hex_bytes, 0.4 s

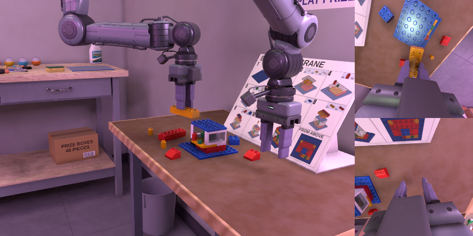R 238 270 742, 0 100 0, 55 0 -83, 43. L 25 209 967, 0 100 1, -72 0 -69, 24. Base. Camera 332, 0 25 97, 100 -1 0

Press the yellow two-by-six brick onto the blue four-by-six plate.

8008107FF8008008008AEB6A82D7CC804801B33D38800800800
